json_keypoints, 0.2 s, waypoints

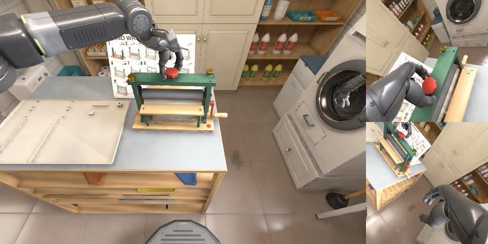R 336 -398 1162, 0 0 -100, 94 34 0, 33, tips 15 23 125, 24 70 126, 6 71 126, -10 40 66, -21 39 60. L 584 41 1100, 0 1 -100, -79 61 0, 55, tips 15 -12 125, 23 -82 126, 6 -82 125, -10 -40 66, -21 -39 59. Base. Head 0 50. Camera 72 -1 1438, 64 0 -77, 0 -100 0
{"right": {"points": [335.7, -398.1, 1281.6, 310.8, -407.0, 1161.6, 360.3, -388.8, 1161.6], "thumb": [15.1, 22.9, 124.7], "index": [24.1, 70.4, 125.6], "middle": [6.3, 70.8, 125.7], "ring": [-10.1, 40.3, 66.2], "little": [-21.2, 39.0, 59.6]}, "left": {"points": [584.1, 40.6, 1219.8, 554.5, 64.2, 1099.9, 613.6, 18.3, 1099.7], "thumb": [15.2, -11.9, 124.6], "index": [23.2, -81.8, 125.8], "middle": [6.5, -81.8, 125.4], "ring": [-9.6, -40.1, 65.9], "little": [-21.3, -38.6, 58.7]}, "base": [0.0, 0.0, 0.000], "head": [-0.001, 0.873]}

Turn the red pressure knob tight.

{"right": {"points": [335.9, -398.7, 1281.2, 310.8, -407.6, 1161.2, 360.7, -389.4, 1161.2], "thumb": [15.2, 22.9, 124.7], "ring": [-10.2, 40.3, 65.9], "little": [-21.4, 39.4, 59.1]}, "left": {"points": [585.3, 39.1, 1219.8, 548.7, 48.8, 1100.0, 621.0, 30.8, 1099.6], "thumb": [15.9, -11.9, 124.5], "index": [23.2, -82.3, 125.8], "ring": [-9.7, -40.1, 65.5], "little": [-21.1, -38.6, 58.9]}, "base": [-0.1, -0.1, 0.000]}
